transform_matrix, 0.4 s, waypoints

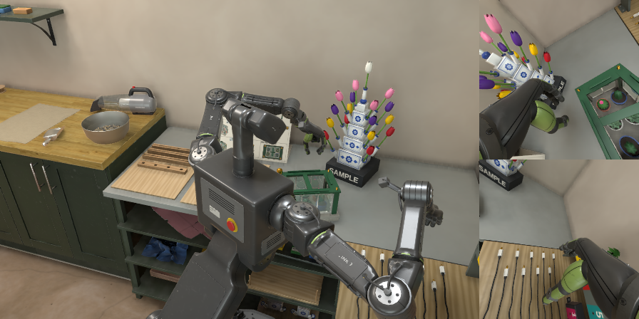R 333 -419 254, 0 0 -100, 100 0 0, 96, tips 15 -12 123, 21 106 124, 4 106 125, -13 107 122, -28 104 102. L 517 108 223, 1 0 -100, -83 56 0, 30, tips 15 -24 124, 24 -69 126, 6 -69 126, -10 -40 66, -21 -39 60. Base. Camera -652 -739 1065, 57 63 -53, 74 -67 -1
right matrix: 0.000 1.000 -0.003 0.333 1.000 0.000 0.001 -0.419 0.001 -0.003 -1.000 0.254; gripper: 0.096; thumb: 0.015 -0.012 0.123; index: 0.021 0.106 0.124; middle: 0.004 0.106 0.125; ring: -0.013 0.107 0.122; little: -0.028 0.104 0.102
left matrix: -0.562 -0.827 0.006 0.517 -0.827 0.562 0.000 0.108 -0.004 -0.004 -1.000 0.223; gripper: 0.030; thumb: 0.015 -0.024 0.124; index: 0.024 -0.069 0.126; middle: 0.006 -0.069 0.126; ring: -0.010 -0.040 0.066; little: -0.021 -0.039 0.060
base: 0.000 0.000 0.000

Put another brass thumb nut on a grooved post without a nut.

right matrix: 0.000 1.000 -0.002 0.333 1.000 0.000 0.000 -0.419 0.000 -0.002 -1.000 0.254
left matrix: -0.618 -0.786 0.006 0.489 -0.786 0.618 0.001 0.239 -0.005 -0.004 -1.000 0.148; gripper: 0.032; thumb: 0.016 -0.024 0.124; index: 0.024 -0.070 0.125; middle: 0.006 -0.070 0.126; little: -0.021 -0.039 0.059
